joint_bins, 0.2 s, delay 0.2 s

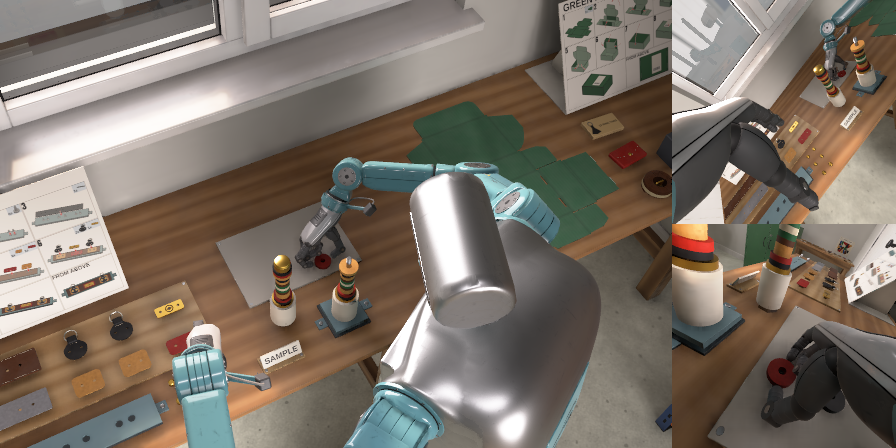R joints 42 41 -45 79 91 -67 -40, 462 -200 3, -31 18 -93, 49 87 0, 28, tips 17 17 107, 16 76 108, 6 44 74. L joints 9 107 20 129 117 -57 -1, 382 272 355, 0 0 -100, -71 70 0, 96, tips 15 12 123, 21 -106 124, 4 -106 125. Torso joints 280. Base. Camera -52 675 1558, 29 -51 -81, -84 -54 4

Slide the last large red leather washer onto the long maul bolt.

128 128 128 128 128 128 128 50 128 128 128 128 125 128 128 128 128 128 128 128 128 128 128 128 255 128 128 128 128 128 128 128 128 128 128 128 128 128
